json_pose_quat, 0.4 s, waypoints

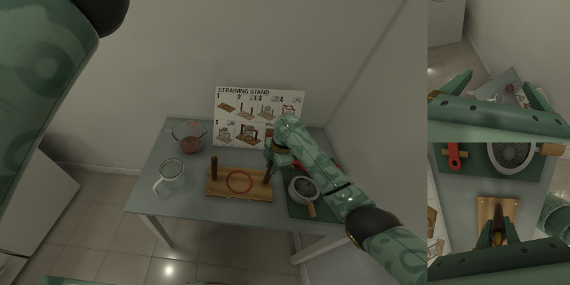R 516 -173 139, 0 0 -100, -96 -29 0, 24. L 310 456 572, 68 28 -68, 64 -67 37, 110. Base. Head 6 47. Camera 124 8 683, 68 7 -73, 10 -100 0
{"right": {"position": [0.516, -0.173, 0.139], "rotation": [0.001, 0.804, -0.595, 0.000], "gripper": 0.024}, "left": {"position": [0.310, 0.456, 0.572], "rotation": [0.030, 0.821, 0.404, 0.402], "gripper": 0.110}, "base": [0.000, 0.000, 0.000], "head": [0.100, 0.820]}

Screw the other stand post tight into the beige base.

{"right": {"position": [0.514, -0.175, 0.138], "rotation": [0.000, 0.468, -0.884, 0.007], "gripper": 0.000}, "left": {"position": [0.309, 0.456, 0.572]}}
